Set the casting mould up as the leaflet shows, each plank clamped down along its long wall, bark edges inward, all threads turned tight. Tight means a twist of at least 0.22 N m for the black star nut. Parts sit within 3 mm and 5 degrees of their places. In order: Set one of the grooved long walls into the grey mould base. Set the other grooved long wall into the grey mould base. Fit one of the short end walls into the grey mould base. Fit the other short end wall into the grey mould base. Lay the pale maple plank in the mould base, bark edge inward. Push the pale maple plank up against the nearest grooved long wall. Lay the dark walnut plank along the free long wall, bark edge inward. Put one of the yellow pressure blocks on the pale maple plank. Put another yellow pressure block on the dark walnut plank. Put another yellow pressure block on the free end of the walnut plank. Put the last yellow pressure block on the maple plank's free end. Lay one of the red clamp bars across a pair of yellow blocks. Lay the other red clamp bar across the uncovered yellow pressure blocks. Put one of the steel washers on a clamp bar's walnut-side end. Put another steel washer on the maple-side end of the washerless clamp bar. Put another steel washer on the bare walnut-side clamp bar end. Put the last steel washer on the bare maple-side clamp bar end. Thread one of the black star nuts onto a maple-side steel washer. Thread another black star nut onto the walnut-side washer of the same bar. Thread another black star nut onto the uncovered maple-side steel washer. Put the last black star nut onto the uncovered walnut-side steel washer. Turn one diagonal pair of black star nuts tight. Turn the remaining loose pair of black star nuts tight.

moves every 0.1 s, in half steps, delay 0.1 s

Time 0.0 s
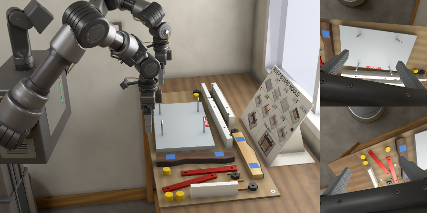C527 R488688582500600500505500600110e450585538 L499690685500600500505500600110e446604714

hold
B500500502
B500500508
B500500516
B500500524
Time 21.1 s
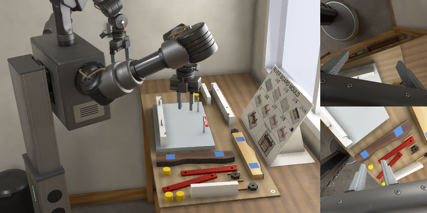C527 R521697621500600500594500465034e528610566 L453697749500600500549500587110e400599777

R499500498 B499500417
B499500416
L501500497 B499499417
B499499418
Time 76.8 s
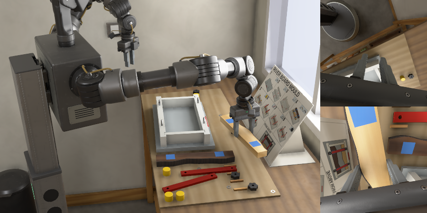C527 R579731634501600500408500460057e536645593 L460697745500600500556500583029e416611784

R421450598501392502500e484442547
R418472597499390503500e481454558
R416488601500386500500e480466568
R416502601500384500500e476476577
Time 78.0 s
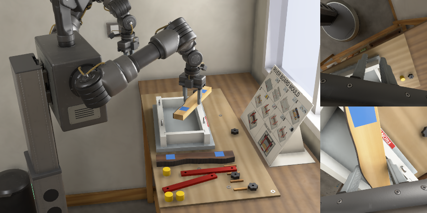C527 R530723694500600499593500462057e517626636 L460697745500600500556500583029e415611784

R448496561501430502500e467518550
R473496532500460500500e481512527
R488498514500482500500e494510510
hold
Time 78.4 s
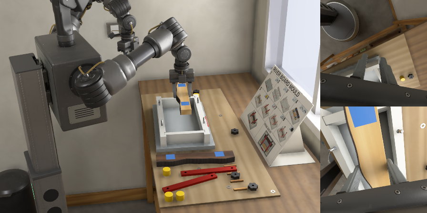C527 R521723705500600500600500504057e509628647 L460697745500600500556500583029e415611784

hold
R501498497500500500500
R499498498
hold
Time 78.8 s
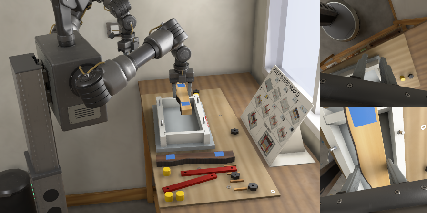C527 R521723705500600500600500505057e509629647 L460697745500600500556500583029e416611784

hold
R516516472
R529534446
R535550433
R528550444
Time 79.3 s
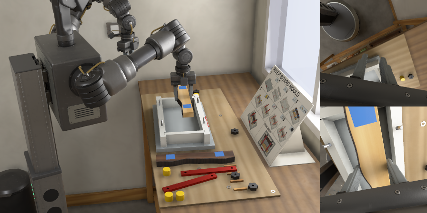C527 R523726700500600500600500505057e513630643 L460697745500600500556500583029e415611784

R517540467
R505524488
R498514501
R498510501
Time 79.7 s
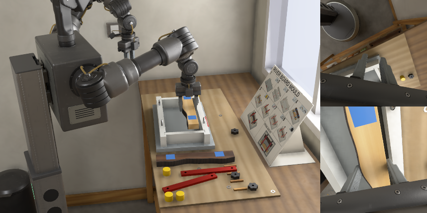C527 R528734693500600500600500505057e518635638 L460697744500600500556500583029e416611784

R499514498
R501516497
hold
R500502500
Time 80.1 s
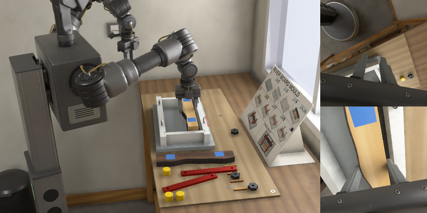C527 R527737693500600500600500505057e519637639 L460697745500600500556500583029e415611784

R498498501
hold
hold
R500522500
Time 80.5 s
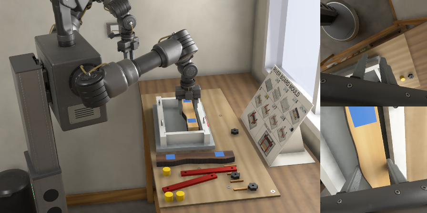C527 R527738693500600500600500505057e519638639 L460697745500600500556500583029e416611784

R500544500
R499554498
R500542500e505546501
R500524500e507532496
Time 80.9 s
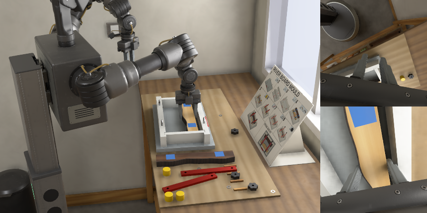C527 R527745693500600500600500505057e519643640 L460697745500600500556500583029e416611784

Re502512499
hold
hold
hold
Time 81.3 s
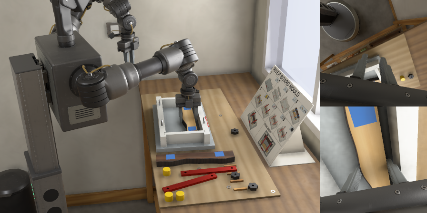C527 R527748693500600500600500505057e519647640 L460697745500600500556500583029e415611784

R499500498500500500510
R499500498500500500504
hold
R500500500
hold
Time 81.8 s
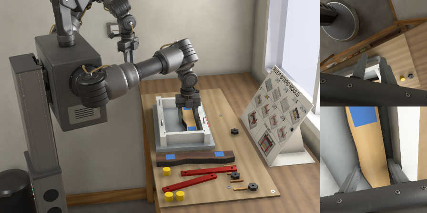C527 R527748693500600500600500505061e519647640 L460697745500600500556500583029e415611784

hold
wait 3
R500484500
R497470499
R492464498
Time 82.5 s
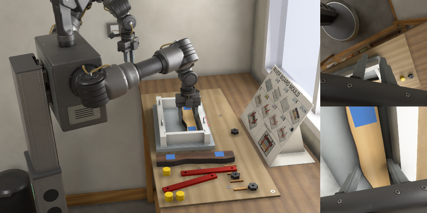C527 R527746693500600500600500505061e519646640 L460697745500600500556500583029e415611784

R484472496
R474482492
R468492489500500500460
R462500487500500500460
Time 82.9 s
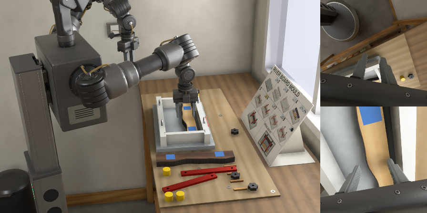C527 R524741692500600500600500505061e520641638 L460697745500600500556500583029e415611784

R463502489500500500460
R472502491500500500460
R483502494500500500465
R492504498
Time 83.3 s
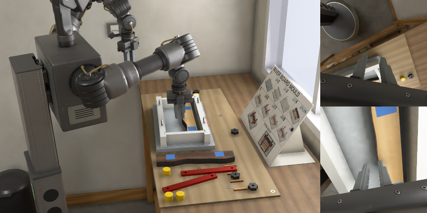C527 R517742690501600500600499505014e521641637 L460697745500600500556500583029e415611784

R497510499
R503526501
R504538500
R512530500
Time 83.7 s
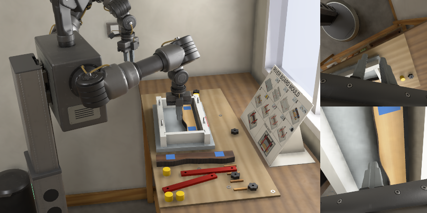C527 R517744690500600500600500505000e521642637 L460697745500600500556500583029e415611784

R522514501
R529502502
R528500500
R519500500
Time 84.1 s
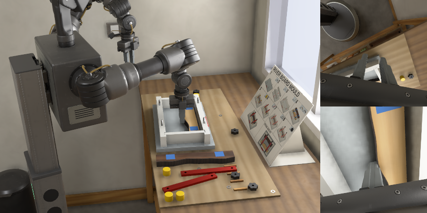C527 R521748690500600500600500505000e521646637 L460697745500600500556500583029e415611784

hold
hold
hold
R495472499
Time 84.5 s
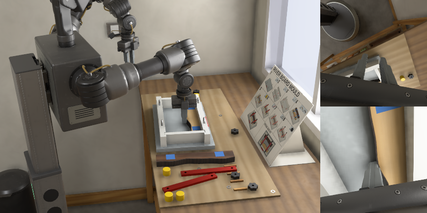C527 R523748690500600500600500505000e521646637 L460697745500600500556500583029e415611784

R495444491500504500500
R509432455500528500500
R524442414500556500540
R535456382501574502540
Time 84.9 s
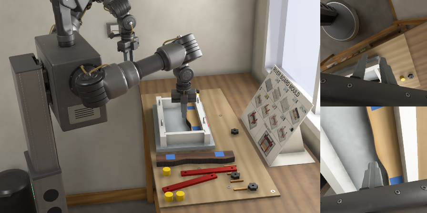C527 R523738685501600500600499494000e523640633 L460697745500600499556500583029e415611784

R539468370501582502540
R542478366500584500540e538484368
R540484367498586501537
R538486368498586501500
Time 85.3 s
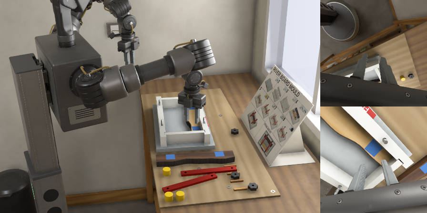C527 R530733663500600501586500448036e532636608 L460697744500600500556500583029e415611784

R537488369498584501500
R538486368500584500500
R539488373500582500500
R532490393498568501500e488496398
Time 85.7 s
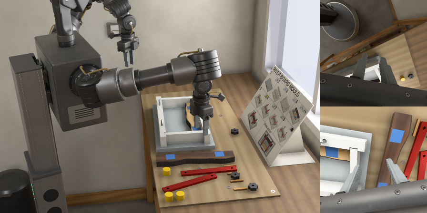C527 R539729634500600501536500407059e535636581 L460697745500600500556500583029e415611784

R524492419498552501500
R513494455498530501500
R505498481
R502500496499504498500
